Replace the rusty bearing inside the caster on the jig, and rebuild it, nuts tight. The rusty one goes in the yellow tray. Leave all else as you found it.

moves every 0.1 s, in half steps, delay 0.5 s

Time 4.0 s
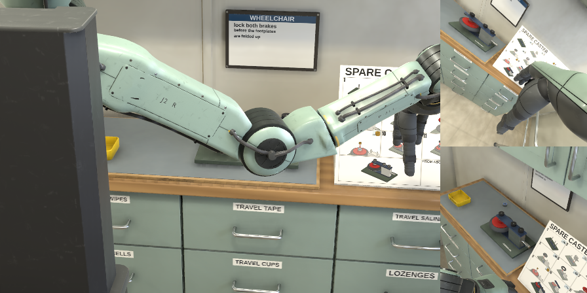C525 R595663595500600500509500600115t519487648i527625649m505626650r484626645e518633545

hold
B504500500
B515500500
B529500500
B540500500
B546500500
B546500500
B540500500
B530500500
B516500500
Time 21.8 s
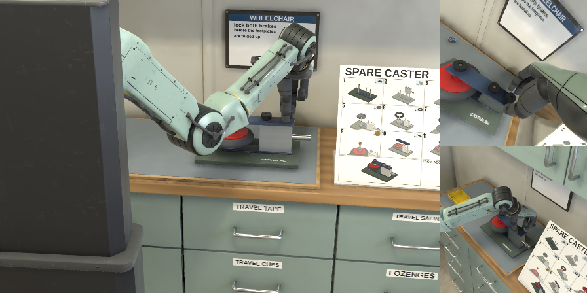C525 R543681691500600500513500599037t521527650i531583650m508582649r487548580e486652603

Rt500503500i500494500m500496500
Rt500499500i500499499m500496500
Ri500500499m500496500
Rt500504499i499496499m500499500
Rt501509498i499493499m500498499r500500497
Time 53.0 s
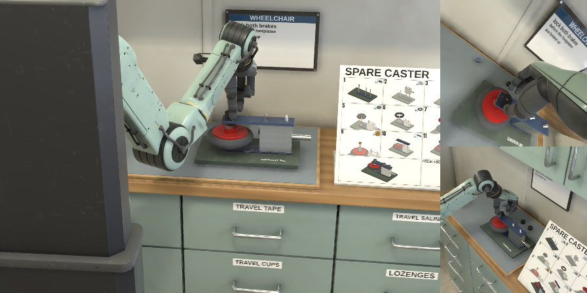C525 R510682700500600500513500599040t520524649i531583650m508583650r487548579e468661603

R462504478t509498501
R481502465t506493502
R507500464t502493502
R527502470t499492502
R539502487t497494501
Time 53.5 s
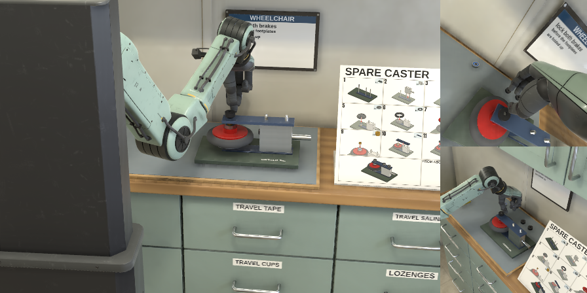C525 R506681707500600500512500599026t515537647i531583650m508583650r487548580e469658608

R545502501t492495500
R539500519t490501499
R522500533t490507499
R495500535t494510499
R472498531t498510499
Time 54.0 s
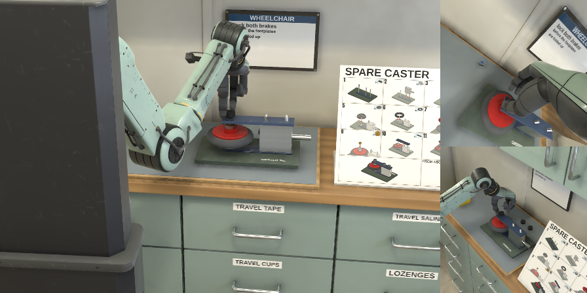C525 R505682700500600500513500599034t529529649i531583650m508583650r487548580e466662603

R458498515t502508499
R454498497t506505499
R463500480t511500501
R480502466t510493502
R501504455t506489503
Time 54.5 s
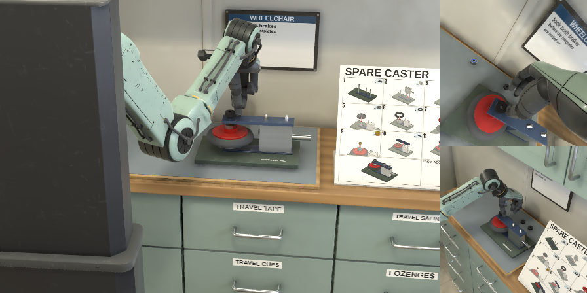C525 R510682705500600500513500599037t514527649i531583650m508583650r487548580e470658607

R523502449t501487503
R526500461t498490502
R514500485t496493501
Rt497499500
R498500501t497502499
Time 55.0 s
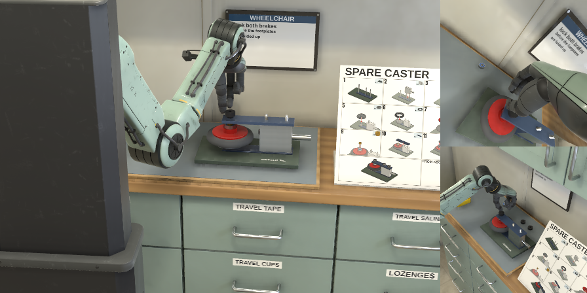C525 R502681703500600500512500599025t523539647i531583650m508583650r487548580e466661605

Rt498503499
hold
hold
hold
R517500518
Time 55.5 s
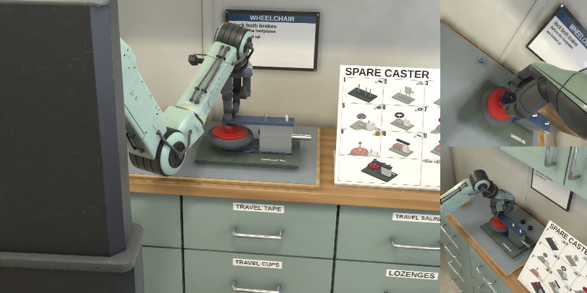C525 R506681696500600500513500599036t520527649i531583650m508583650r487548580e466663601

R532500535
R528498539
R511498538t500505500
R487500533t502507500
R467500526t503507499
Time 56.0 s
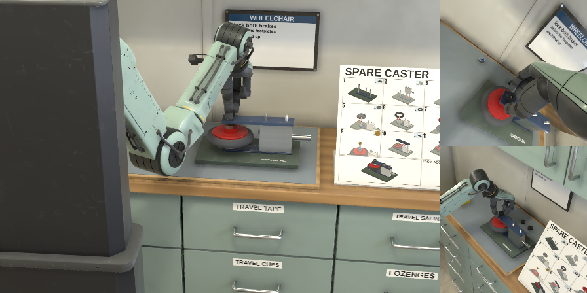C525 R506681696500600500513500599035t520529649i531583650m508583650r487548580e466663601

R455500510t506506499
R453502491t509502500
R466502474t508496502
R488502463t505492502
R512502465t501492502
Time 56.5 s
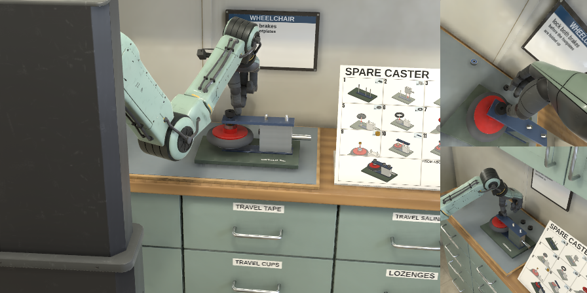C525 R510681706500600500513500599035t513528649i531583650m508583650r487548580e470658608

R531502475t498493501
R542502492t496495501
R543500507t492497500
R535500524t490503499
R514500536t491508498
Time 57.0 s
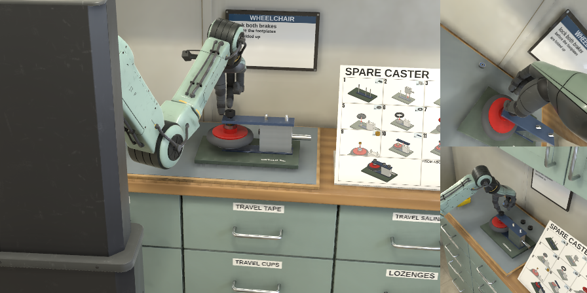C525 R503681701500600500512500599031t526532649i531583650m508583650r487548580e466662604

R486500536t496510498
R467498526t500510499
R456498507t504508500
R455498491t507504500
R467500475t511498502
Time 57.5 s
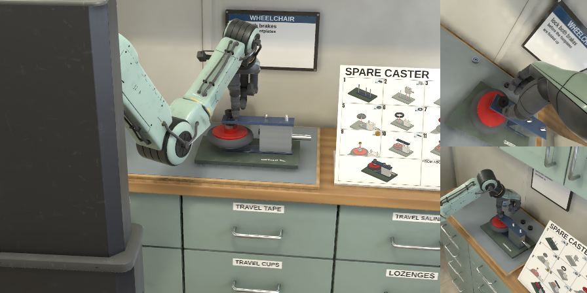C525 R511681702500600500513500599042t519521650i531583650m508583650r487548580e470659605

R486502464t509492502
R509504464t505488503
R532502472t500486503
R544502488t496487502
R547502505t491490501
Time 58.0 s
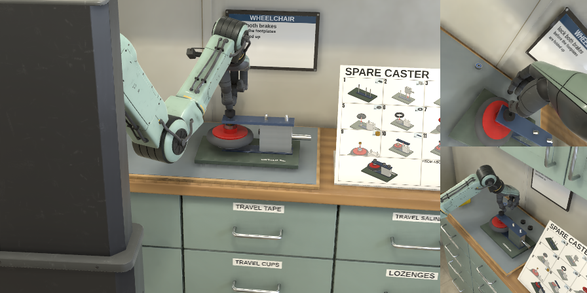C525 R504681706500600500512500599023t516541646i531583650m508583650r487548580e467659607

R536502523t490498500
R513502534t492505499
R483500533t496505499
R464498526t498507499
R456500507t503506500
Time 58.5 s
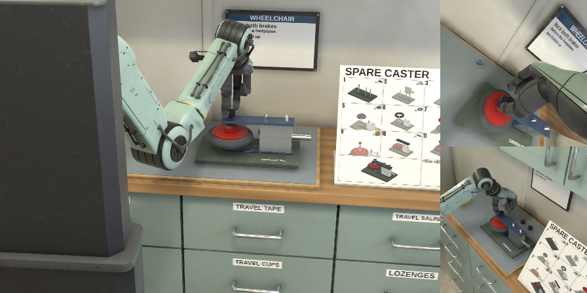C525 R508681700500600500513500599041t527522650i531583650m508583650r487548580e468661603

R457500490t507503501
R466504474t512497502
R484506461t509491502
R511504452t504489502
R527500452t501492501
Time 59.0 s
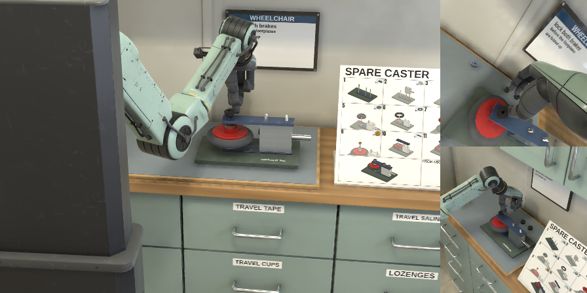C525 R507681707500600500512500599030t509533647i531583650m508583650r487548580e468658608

R522500471t499495501
R507500491t497500500
Rt497502499
Rt498505499i500498500m500499500
Rt499506500i500495500m500495500
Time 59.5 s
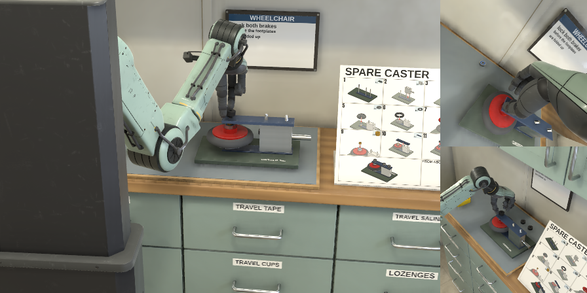C525 R504681699500600500513500599034t523529649i531583650m508583650r487548580e466662603

Ri500495500
Rt500504500i500495500m500495500
Rt500505500i500495500m500495500
Rt500505500i500495500m500495500
Rt499500500i500494500m500495500
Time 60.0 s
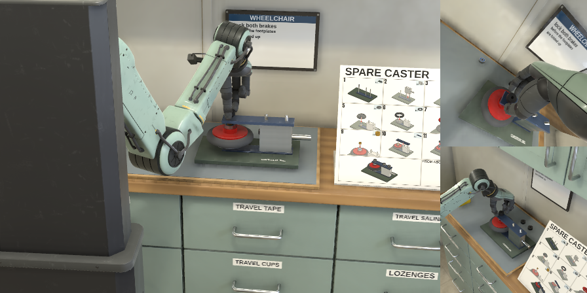C525 R506681696500600500513500599033t520530649i531582650m508582650r487548580e466663601

Rt500503499i500498499m500499499
Rt501509497i499497498m500498498r500500498
Rt502514496i499495498m500496498r500500496
Rt502514496i499494498m500495498
Rt501513497i499493498r500500496
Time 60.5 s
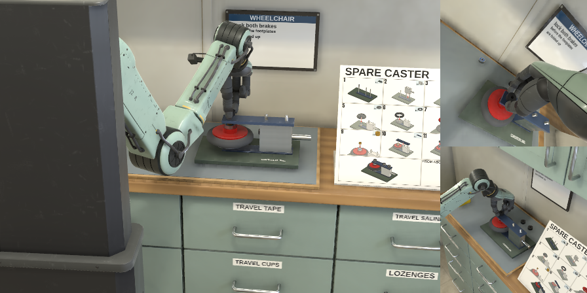C525 R506681696500600500513500599021t519535649i531575651m508575650r487548580e466663601

Rt501512497m500494498r500500497
Rr500500497
R500500500r500501497
R500498500
R500484500r500501497
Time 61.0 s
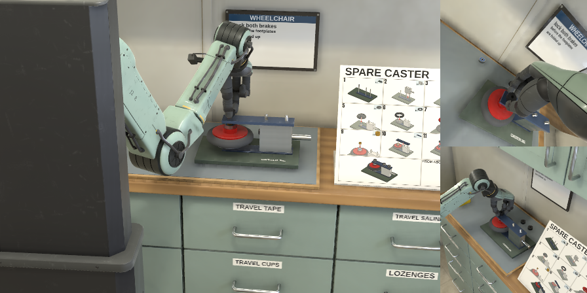C525 R506681696500600500513500599019t520536648i531575650m508575650r487548576e466663601

R500472500
R500476504r500501497
R497490511
R495498526
R493500543t502512497m499494498r500501499
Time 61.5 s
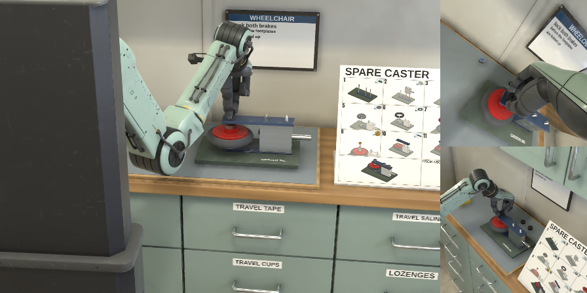C525 R506680696500600500513500599019t519536648i531574650m509575650r487550571e467663601

R490506562
R486518575
R487540580
R487562580
R488580570
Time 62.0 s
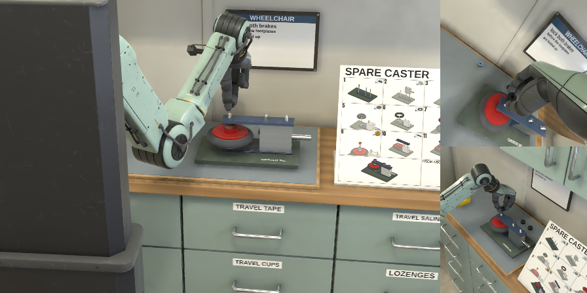C525 R505676700500600500513500599019t519536648i531574650m509575650r487551568e468661604

R491588559
R491588545
R495580531
R496558514
R499534503
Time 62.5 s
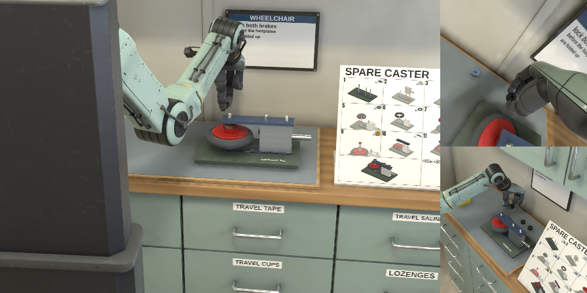C525 R502687721499600499512501599019t520536648i531574650m508574650r487551567e468653616

R500516500
hold
hold
hold
hold
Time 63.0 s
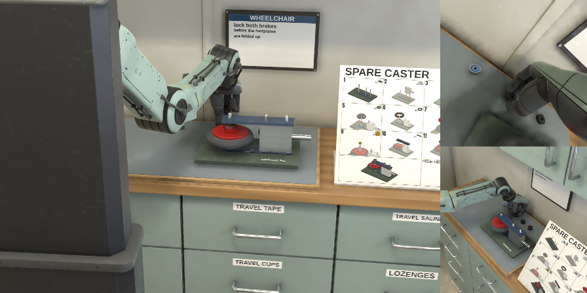C525 R500707730500600499513501599019t520536648i531574650m508574650r487551567e467649621

Rt500506499i499497499m500497499
Rt499500500i500499500m500499500
Rt500499500i500501500m500501500
hold
Rt501500500i500501500m500502500
Rt500499500i500502500
Rt500495500i500505500m500505500r500500501
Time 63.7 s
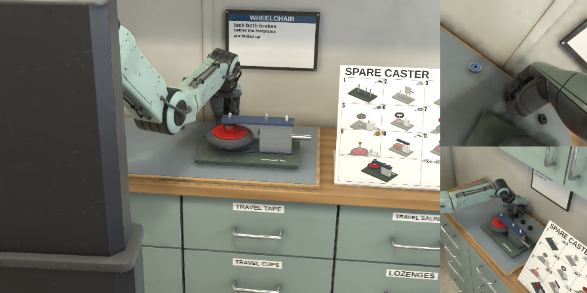C525 R500709730500600500513500599019t520536649i531575650m508574650r487551567e467649621

Rt500494500i500506500m500506500r500498506
Rt500496500r500499506
Rt500499500m500503500r500499506
Rt500501500r500499506
Rr500499506
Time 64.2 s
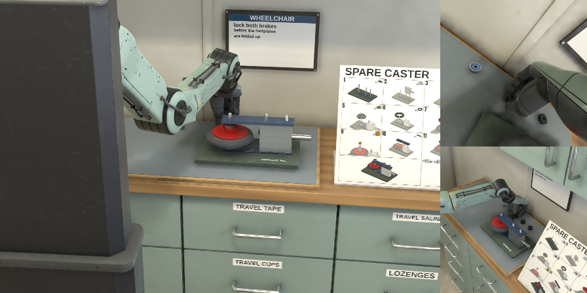C525 R500709730500600500513500599024t520533649i531577650m508576650r487551567e467649621

R499486498r500499504
R501460497
R505436492t500497500i500503500m500503500
R511420484t500494500i500507500m500506500
R519416473t500490500i500510500m500509500
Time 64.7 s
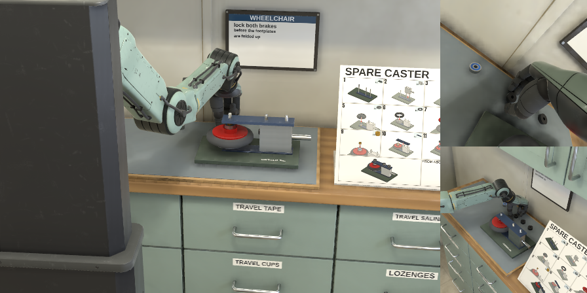C525 R500709730500600500513500599034t520529649i531582650m508583650r487549577e467649621

R526418461m500508500
R533426450
R539438440
R546456431
R550478424
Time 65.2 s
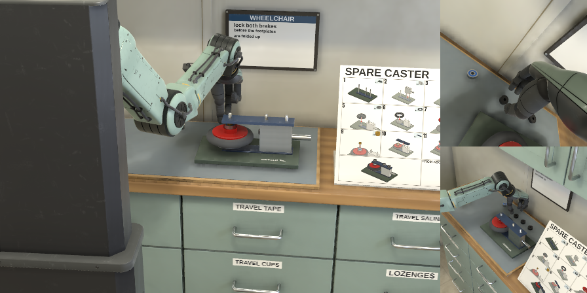C525 R501696729500600500513499599039t520527649i531585650m508585650r487549579e467650620

R549496425
R546500431
R540502442
R531502454
R520502467
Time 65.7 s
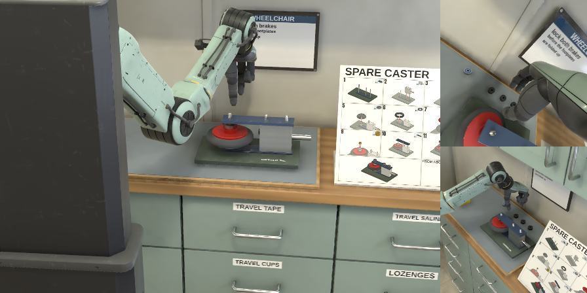C525 R511677714500600501513499599055t520519649i531593650m508593650r487549579e472653614

R514500480
R508500490
hold
hold
hold
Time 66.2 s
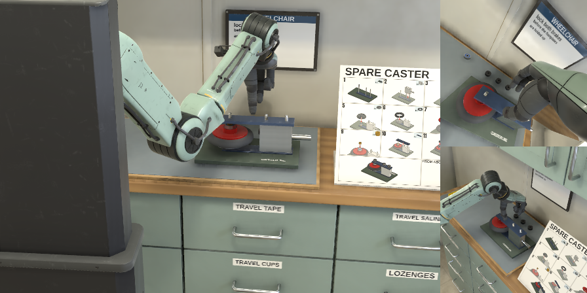C525 R522676697500600501513499599055t520519649i531593650m508593650r487549579e476657605

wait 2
R500526500
R500550500
R499548498
R499532498
R500516500
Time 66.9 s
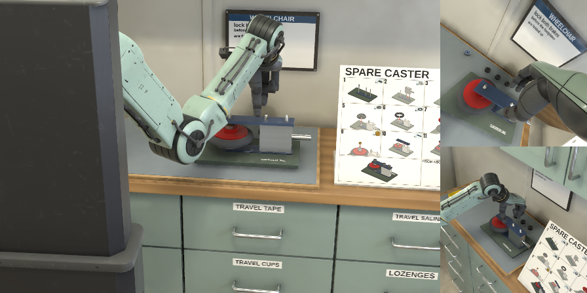C525 R524677694500600500513500599055t520519649i531593650m508593650r487549579e477658603

hold
R500500500
Rt500504500i500498500m500498500
Rt500507500i500495500m500495500
Ri500495500m500495500
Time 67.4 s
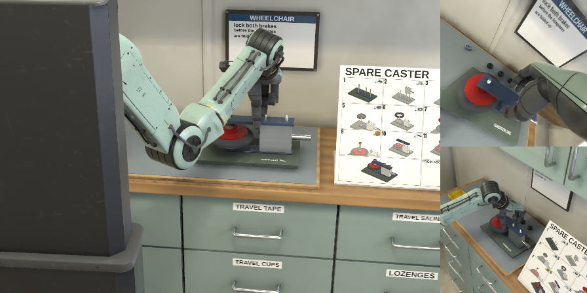C525 R524686694500600500513500599055t520519649i531593650m508593650r487549579e475660601

Rt500505500i500494500m500495500
Rt500504500i500494500m500495500
Rt500504500i500494500m500495500
Rt499504500i500494500m500495500
Rt500499500i500499500m500498500
Rt500509498i499495499m500496499r500500499
